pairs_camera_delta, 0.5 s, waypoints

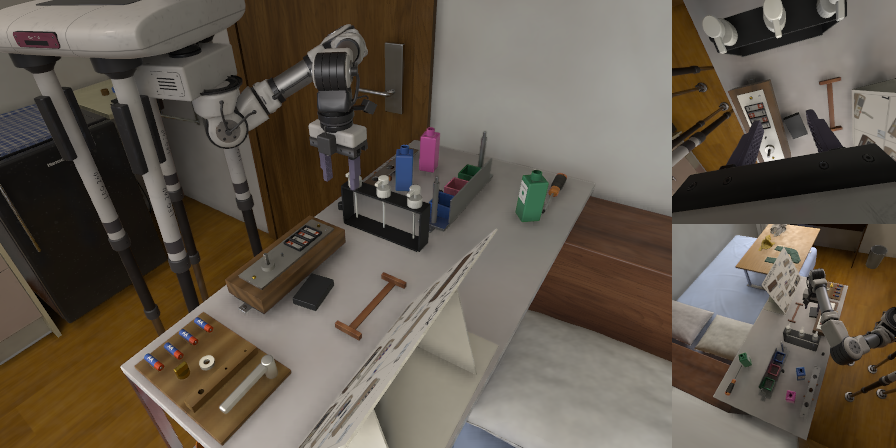R 11 -95 922, 8 80 59, 79 32 -53, 60. Base. Camera 679, -7 -81 -59

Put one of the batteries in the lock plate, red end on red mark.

position x=+0 y=+0 z=+0 | base forward=-66 left=-98 turn_left=+0.2
